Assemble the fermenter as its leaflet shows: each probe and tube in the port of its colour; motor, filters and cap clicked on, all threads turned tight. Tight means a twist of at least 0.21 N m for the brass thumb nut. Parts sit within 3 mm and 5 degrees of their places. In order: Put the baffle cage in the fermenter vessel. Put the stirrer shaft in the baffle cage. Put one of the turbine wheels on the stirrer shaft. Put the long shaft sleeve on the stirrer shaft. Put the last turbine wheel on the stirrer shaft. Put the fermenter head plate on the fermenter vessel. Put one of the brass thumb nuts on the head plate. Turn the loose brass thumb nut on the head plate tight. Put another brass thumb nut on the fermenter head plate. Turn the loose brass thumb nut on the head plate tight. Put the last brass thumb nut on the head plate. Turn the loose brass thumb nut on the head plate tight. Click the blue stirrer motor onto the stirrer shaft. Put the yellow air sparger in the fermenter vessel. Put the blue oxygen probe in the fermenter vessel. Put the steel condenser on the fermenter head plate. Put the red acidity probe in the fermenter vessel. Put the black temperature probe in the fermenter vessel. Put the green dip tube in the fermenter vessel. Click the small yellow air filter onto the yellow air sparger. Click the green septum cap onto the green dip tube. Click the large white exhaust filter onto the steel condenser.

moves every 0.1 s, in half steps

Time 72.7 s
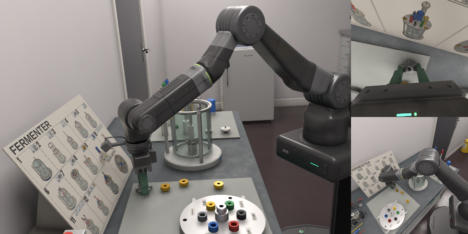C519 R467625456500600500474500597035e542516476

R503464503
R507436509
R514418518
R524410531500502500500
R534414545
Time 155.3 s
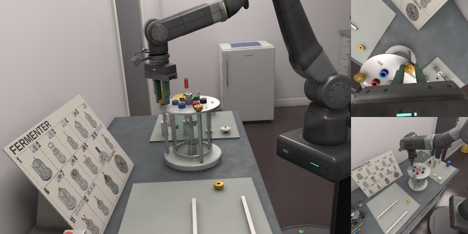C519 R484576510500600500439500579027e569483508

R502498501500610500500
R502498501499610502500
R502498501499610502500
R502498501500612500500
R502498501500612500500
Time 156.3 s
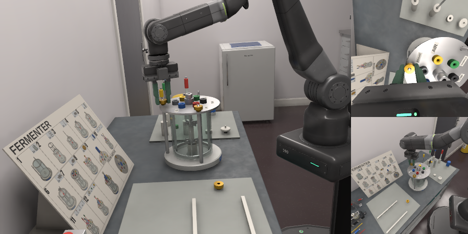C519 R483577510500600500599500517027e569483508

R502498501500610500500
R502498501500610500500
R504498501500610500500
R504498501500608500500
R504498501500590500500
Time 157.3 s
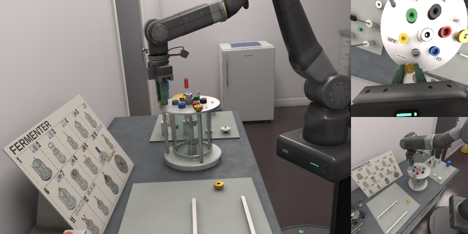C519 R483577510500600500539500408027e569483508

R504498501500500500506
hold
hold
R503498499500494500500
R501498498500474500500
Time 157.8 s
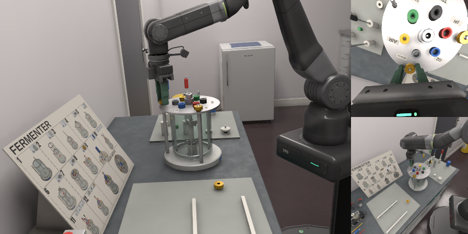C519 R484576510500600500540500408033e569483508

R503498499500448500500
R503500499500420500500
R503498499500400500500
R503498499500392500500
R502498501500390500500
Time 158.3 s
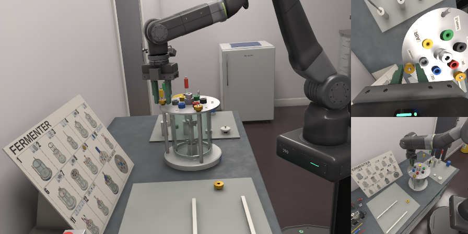C519 R483576510500600500595500470033e569483508

R502498501500390500500
R502498501500390500500
R503500499499390502500
R503500499499390502500
R504498500500390500500
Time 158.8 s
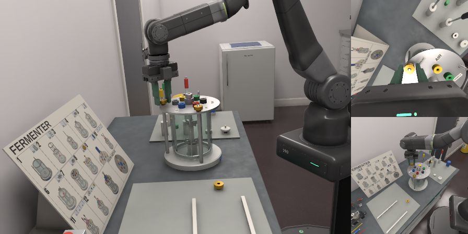C519 R483577510500600500575500566033e569483508

R503498499500390500500
R502498501500390500500
R502498501500390500500
R502498501500390500500
R503498499500390500500
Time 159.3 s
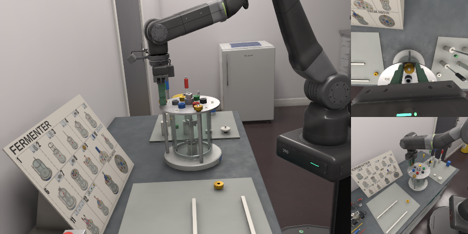C519 R483576510500600500482500598033e569483508

R503498499502390501500
R503498499502390501500
R503498499500390500500
R502498501500390500500
R502500501500390500500
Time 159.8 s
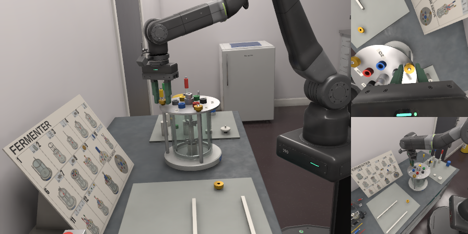C519 R483576510500600500406500535033e569483508

R504500500500390500500
R504498500500390500500
R503496499500390500500
R502498501500390500500
R502500501500390500500
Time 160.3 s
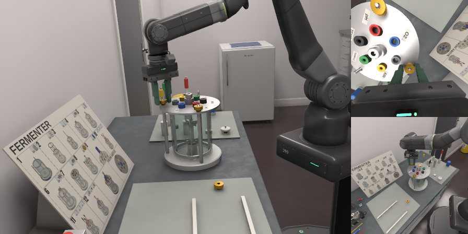C519 R484577510500600500421501438033e569483508

R502498501499390502500
R503498499499392502500
R503498499500410500500
R503498499500432500490
R502498501500462500500
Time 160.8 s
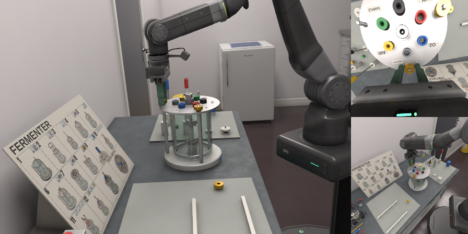C519 R483576510500600500490500400033e569483508

hold
hold
R502498501500506500500
R502498501500526500495
R502498501500550500500
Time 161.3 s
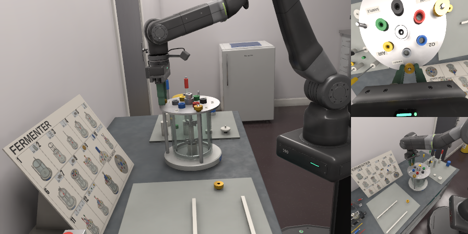C519 R483576510500600500484500401026e569483508

R502498501500578500500
R502498501500600500500
R502498501500610500500
R502498501500610500500
R502498501500610500500
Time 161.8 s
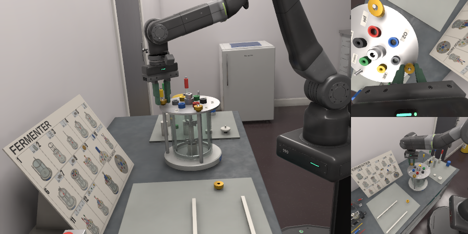C519 R483576510500600500414500450026e569483508

R502498501500610500500
R502498501500610500500
R502498501500610500500
R502498501500610500500
R502498501500610500500
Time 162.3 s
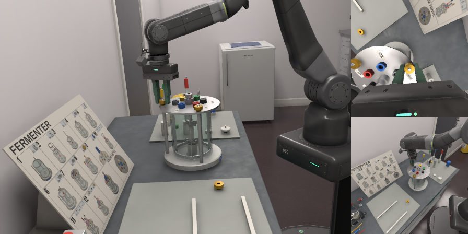C519 R483577510500600500418500557026e569483508

R502498501500610500500
R502498501500610500500
R502498501500612500500
R502498501500612500500
R502498501500610500500
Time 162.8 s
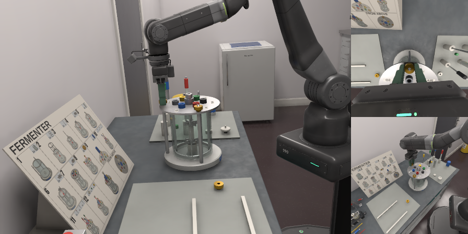C519 R483577510500600500506500600026e569483508

R502498501500610500500
R502498501500610500500
R502498501500610500500
R502498501500610500500
R502498501500610500500
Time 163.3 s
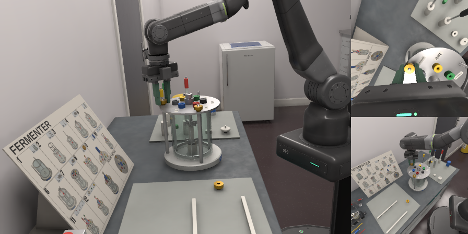C519 R483577510500600500589500546026e569483508

R502498501500610500500
R502498501500610500500
R502498501500612500500
R502498501500612500500
R502498501500610500500
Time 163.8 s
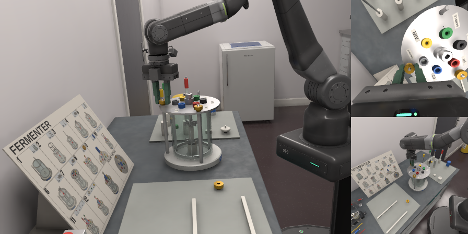C519 R483577510500600500590500457026e569483508

R502498501500606500500
R502498501500590500500
R502498501500568500500
R502498501500538500500
hold
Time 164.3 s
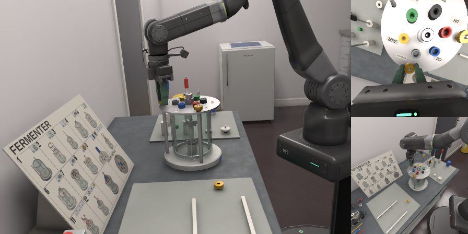C519 R483577510500600500539500408026e569483508

hold
R502498501500500500510
R502498501500500500507
hold
hold
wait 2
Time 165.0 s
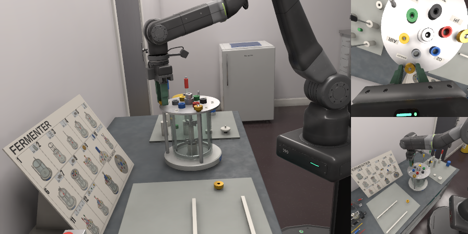C519 R483577510500600500539500408033e569483508

R504500500500496500500
R504498500500474500500
R503498499500448500500
R503498499499420502500
R503500499499400502500
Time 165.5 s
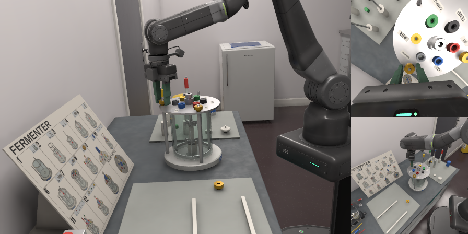C519 R484577510500600500576500435033e569483508

R502498501500392500500
R502498501500390500500
R503498499500390500500
R503498499500390500500
R503498499500390500500
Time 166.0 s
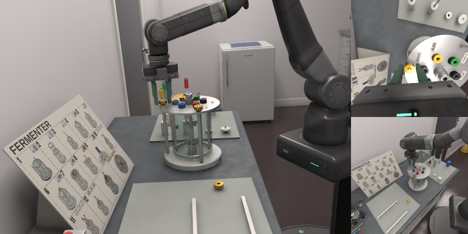C519 R483577510500600500598500521033e569483508

R502498501500390500500
R502498501500390500500
R503498499500390500500
R503500499500390500500
R504498500500390500500
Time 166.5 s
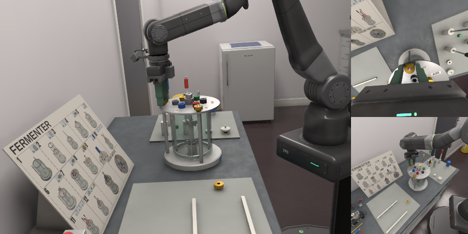C519 R483577510500600500533500595033e569483508

R504498501500390500500
R502498501499390502500
R502500501499390502500
R503498499500390500500
R503498499502390501500
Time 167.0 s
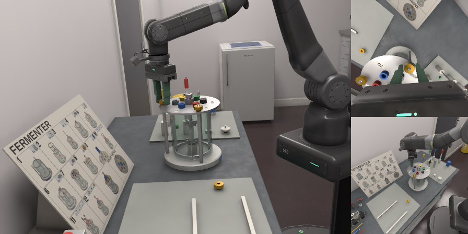C519 R483577510500600500428500570033e569483508

R503498499502390501500
R503498499500390500500
R502498501500390500500
R502498501500390500500
R503498499500390500500
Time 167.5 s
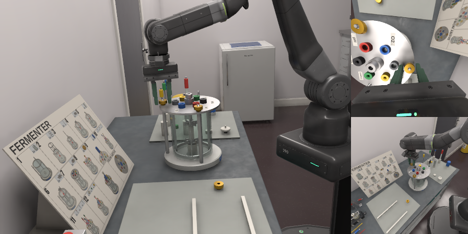C519 R483577510500600500403500475033e569483508

R503498499500390500500
R503498499500390500500
R502498501500390500500
R502500501499392502500
R502500501499410502500
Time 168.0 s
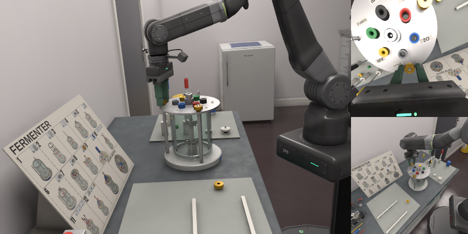C519 R483577510500600500469500405033e569483508

R504498500500432500486
R503498499500462500500
hold
hold
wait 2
R502498501500504500500
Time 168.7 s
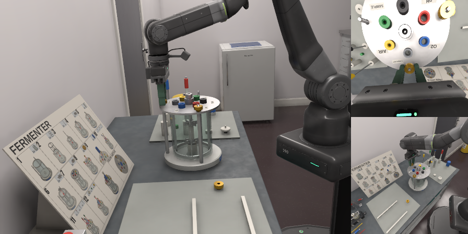C519 R483577510500600500492500400026e569483508

R502498501500526500490
R502498501500554500500
R502498501500582500500
R502498501500602500500
R502498501500612500500
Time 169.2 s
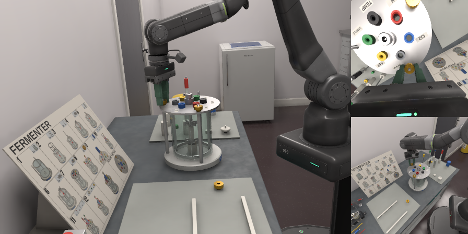C519 R483577510500600500439500420026e569483508

R502498501500614500500
R502498501500612500500
R502498501500612500500
R502498501500614500500
R502498501500614500500
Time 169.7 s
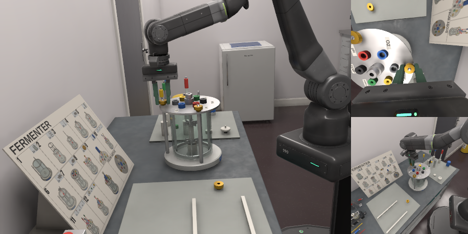C519 R483577510500600500400500503026e569483508

R502498501500614500500
R502498501500614500500
R502498501500614500500
R502498501500614500500
R502498501500614500500
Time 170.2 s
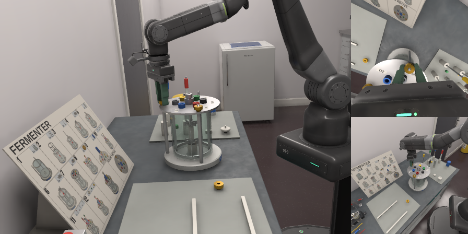C519 R483577510500600500463500593026e569483508

R502498501500614500500
R502498501500614500500
R502498501500614500500
R502498501500614500500
R502498501500614500500
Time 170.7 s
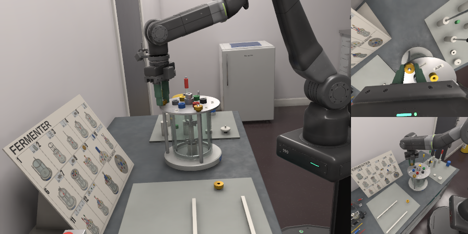C519 R483577510500600500563500577026e569483508

R502498501500614500500
R502498501500610500500
R502498501500594500500
R503498499500574500500
R503498499500542500500
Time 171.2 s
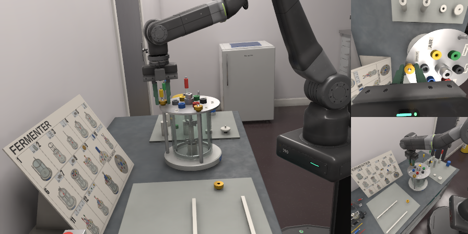C519 R483577510501600500600499500027e569483508

hold
R503498499499504502500
hold
hold
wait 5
R503498499500508500500
